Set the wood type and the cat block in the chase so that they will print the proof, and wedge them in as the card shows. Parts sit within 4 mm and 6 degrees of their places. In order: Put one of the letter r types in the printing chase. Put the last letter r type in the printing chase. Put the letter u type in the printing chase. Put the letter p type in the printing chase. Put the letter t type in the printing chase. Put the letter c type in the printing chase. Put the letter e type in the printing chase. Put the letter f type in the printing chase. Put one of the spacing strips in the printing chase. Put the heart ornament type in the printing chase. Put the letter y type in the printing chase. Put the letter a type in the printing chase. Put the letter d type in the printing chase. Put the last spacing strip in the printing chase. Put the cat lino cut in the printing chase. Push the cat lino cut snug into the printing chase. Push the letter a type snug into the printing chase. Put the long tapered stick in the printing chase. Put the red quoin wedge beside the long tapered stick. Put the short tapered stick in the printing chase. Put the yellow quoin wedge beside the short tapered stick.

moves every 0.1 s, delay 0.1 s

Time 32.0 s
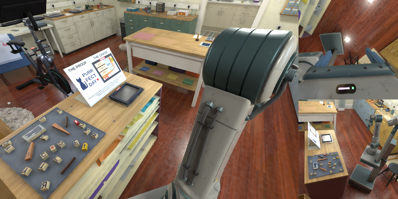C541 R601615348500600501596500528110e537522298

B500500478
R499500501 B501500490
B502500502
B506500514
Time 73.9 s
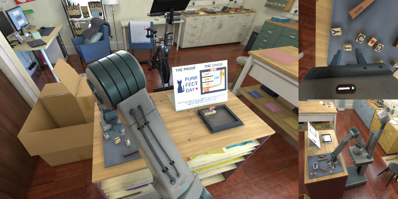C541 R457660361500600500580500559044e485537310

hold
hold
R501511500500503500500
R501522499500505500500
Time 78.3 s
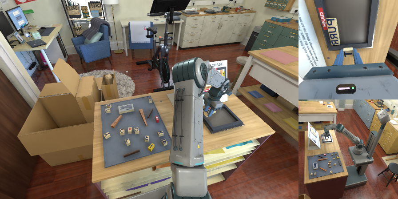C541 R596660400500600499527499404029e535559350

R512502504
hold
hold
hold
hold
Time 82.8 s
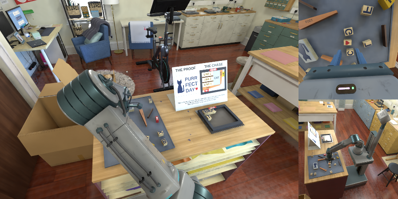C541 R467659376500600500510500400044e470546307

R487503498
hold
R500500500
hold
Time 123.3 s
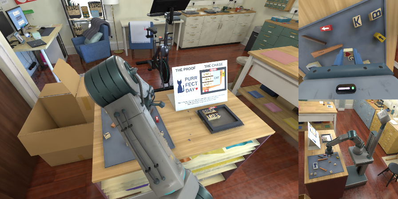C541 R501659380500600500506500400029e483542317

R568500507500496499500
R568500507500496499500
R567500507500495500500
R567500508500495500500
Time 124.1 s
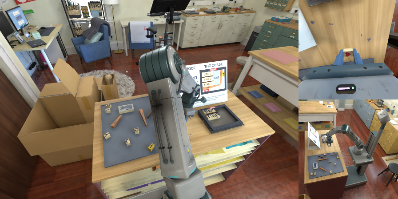C541 R553659385500600500519500402029e511544335

R567501507500496500500e540514519
R567502507501496500500e541517518
R563503507501497500500
R556503506500498500500
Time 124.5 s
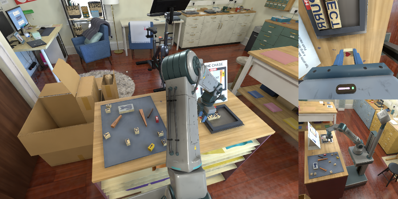C541 R584659388500600499525500403029e527551344

R542504504
R528504503
R514502502501500499500
hold
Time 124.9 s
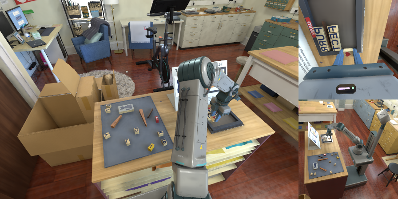C541 R602661390499600499527499404029e540557348

hold
hold
hold
R501507500
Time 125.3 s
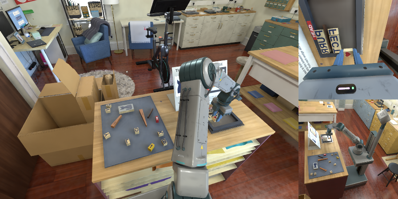C541 R604661390500600500527500404029e541558348

R501514500
R501518500
R499517500
R498515500
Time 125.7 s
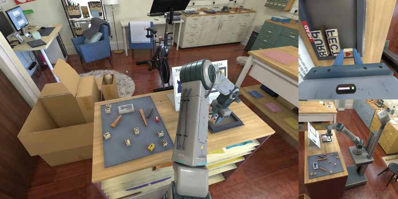C541 R604666390500600500527500404029e542560350

R498512500
R498508500
R497505499
R498503500
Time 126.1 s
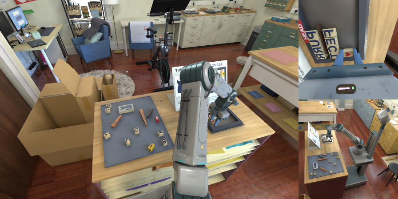C541 R603671390500600500527500404029e542562351

R499502500500500500510
R499502500500500501504
R500501500
R500495500500500500500
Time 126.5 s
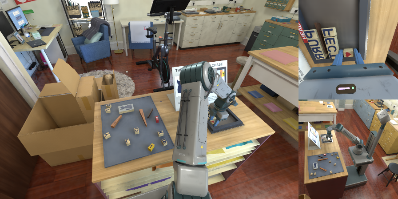C541 R603672390500600500527500404033e542563351

R500489500
R500483500
R499478499500499500500
R491477499500496500500
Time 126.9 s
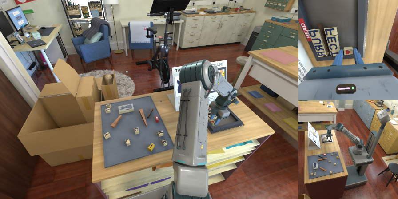C541 R603667390500600500527500404033e542561350

R480479497500493500500
R463483496500487500500
R449487493500481500503e469475482
R438493491500476500500e465475479
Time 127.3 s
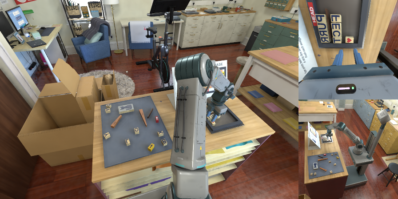C541 R592659389500600500540500408033e536553345

R433497491500474500504
R431499491500474500500
R431499490499474500504
R430500490499473500500
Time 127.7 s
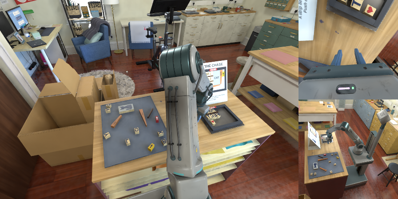C541 R565657385500600501570500429044e522543336

R430500490500473501500
R431500490500474501500
R431500490499474500500
R430500491499474500500
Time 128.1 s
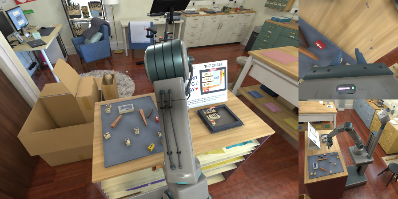C541 R540657382500600501590500456044e512537326

R430500491500474501500e476496483
R431500490500474501500
R431500490500473500500
R431500491500473500500
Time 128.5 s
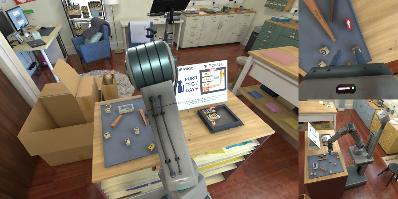C541 R507657378500600500600500497044e502535319

R431500490500474501500
R430500490500474501500
R430500490500474500500
R431501491500475500500
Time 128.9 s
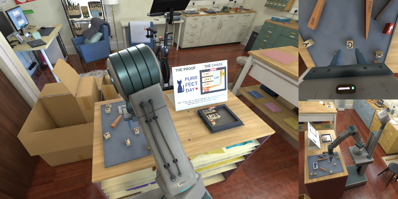C541 R482657374500600500595500530044e494536315

R432503491500478500500
R436505491499484501500
R441506491500489501500e472515497
R456506494500494501500
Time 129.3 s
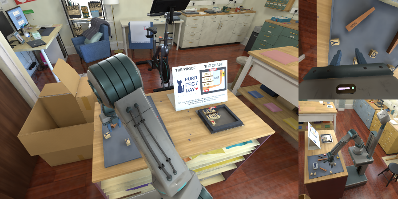C541 R451659370500600500581500559044e483540314

R471505496
R487503498
hold
hold
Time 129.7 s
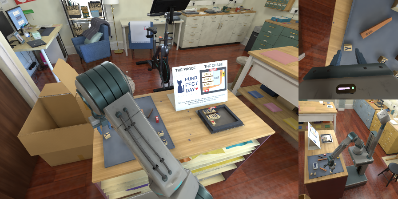C541 R441661369500600500579500562044e476545313

R500500500
hold
hold
R501511500500501500500
R501522499500502500500
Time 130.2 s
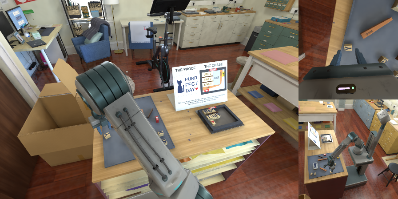C541 R440661369500600500579500562044e476545313

R501526499
R500520500
R501513500
R500508500
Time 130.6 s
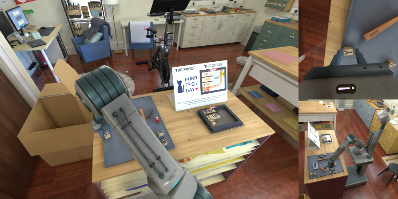C541 R441670369500600500580500560044e473549316

R500505500
R500502500500500500460
R500500500500500500460
R500500500500500500460
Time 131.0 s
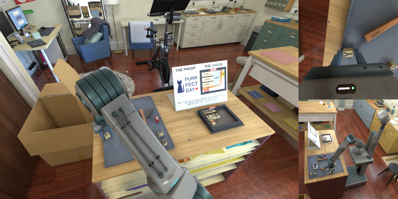C541 R441672369500600500580500560042e473550317

R500500500500500500490
R500499500500500500490
R500495500500500500490
R500489500
R500482500
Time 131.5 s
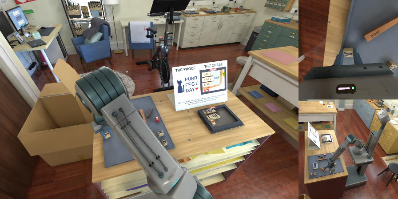C541 R440671369500600500580500560029e473550317

R502477500
R509478501500503500500
R519482503500507500500
R535487506500513500500
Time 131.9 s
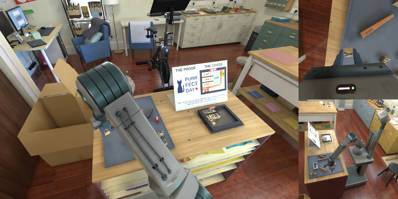C541 R443662369500600500581500558029e476545314

R548490508500518499500
R559494509500521499500
R564497509500523500500
R567499509500524500500e522491504
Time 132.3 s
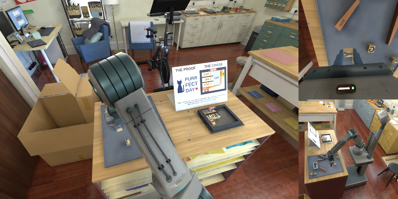C541 R463659372500600500593500536029e484540313

R567500509500524500500e520493505
R566500509500524499500
R566500510500524499500
R566500510500524500500
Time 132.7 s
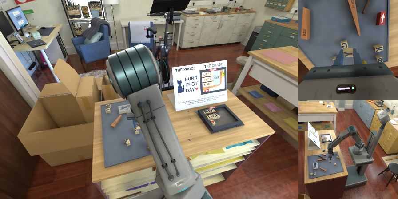C541 R491659376500600500600500502029e493536316

R566500510500524500500
R566500510500523500500
R566500509500523499500
R566500509500524499500
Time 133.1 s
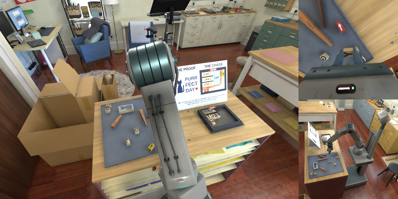C541 R518659379500600500595500468029e503536321

R566499510500524500500
R566500510500524500500e520510520
R567500510500524500500e520512522
R566500510500524499500
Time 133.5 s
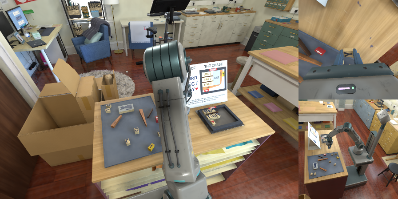C541 R545659383500600500578500438029e512538328

R566500509500524499500
R566501509500523500500
R566500510501523500500
R566501510500522499500
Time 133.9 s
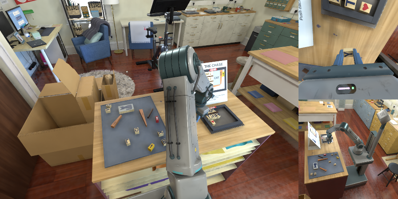C541 R572659387500600500553500415029e522545338

R565502509500520499500
R561503509500515500500
R556504508501510500500e533524515
R542504506501505500500e525520511
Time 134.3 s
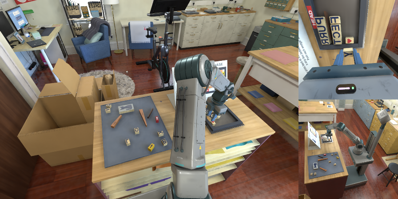C541 R598660390500600499530499405029e536554346

R527504504
R513502502
R505501500
hold
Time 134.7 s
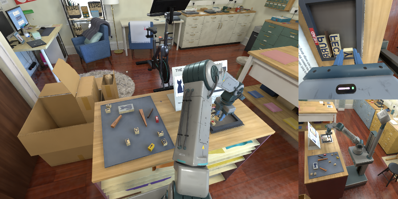C541 R609661392500600500527500404029e544560350

hold
hold
R500507500
R500514500
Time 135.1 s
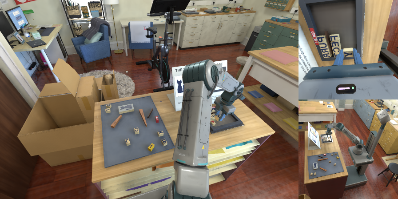C541 R609661392500600500527500404029e544560350

R500518500500501500500
R500517500
R498514500
R497511500
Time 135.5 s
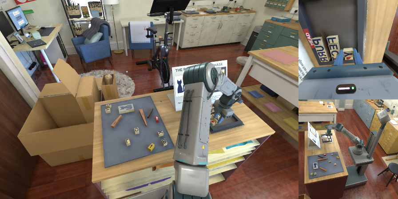C541 R609668392500600500526500404029e545563351

R497508499
R498506499
R499503500
R499502500500500500510
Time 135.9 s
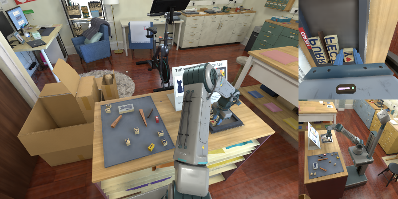C541 R608671392500600500527500404029e545565352

R499501500500500500504
R500500500
R500495500
R500490500
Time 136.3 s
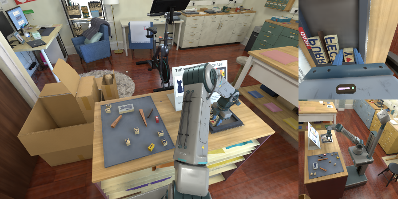C541 R608671392500600500527500404033e545565352

R500483500
R499478500500499500500
R492477501500497500500
R481480503500495500500
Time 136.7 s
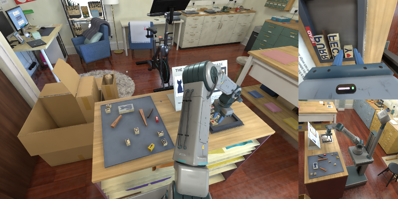C541 R607665392500600500527500404033e544562350

R466483505500491500500
R453487507500487500504
R442492509500484500500
R437497510499482500503e464487491
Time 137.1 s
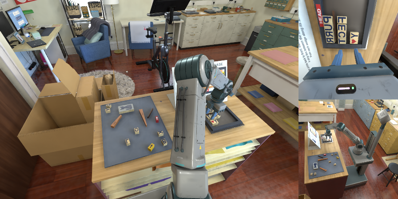C541 R592658394500600500541500409037e536554347

R436500509499481500500e464490491
R436500509500482500504
R436500509500482500500
R435500510500482500500
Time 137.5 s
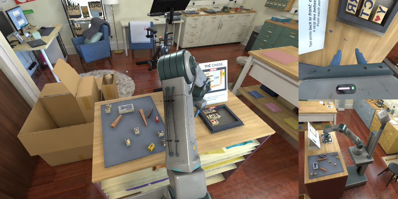C541 R569657398500600500561500421044e522549342

R435500510500482500500
R435500510500482500500
R436500509500482501500
R436500510500481501500
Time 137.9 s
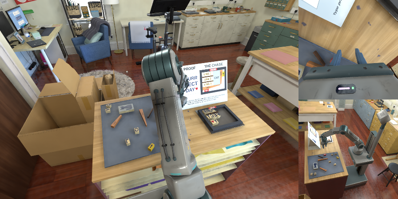C541 R539657402501600500581500442044e510547338

R436500510500481500500e473504495
R436500509500482500500e472507496
R435500509500482500500
R436500510500482501500
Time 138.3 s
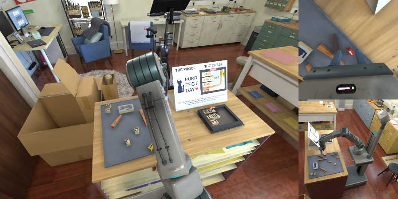C541 R513657407500600500594500465044e500549336

R436500510500482501500
R435501510500482500500
R435501509500482500500
R436500509500482500500
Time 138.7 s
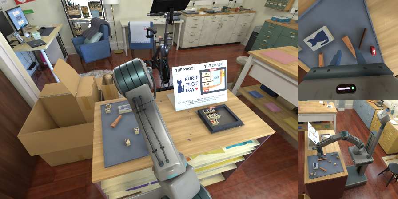C541 R489657410500600500599500487044e490553336

R436500509500482501500
R436501510500482501500
R436502510500483500500
R437503509500484500500
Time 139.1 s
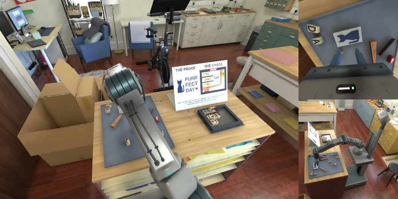C541 R459657415500600500599500516044e482562338

R440504508500488500500
R447506508500492501500
R460507506
R473506504
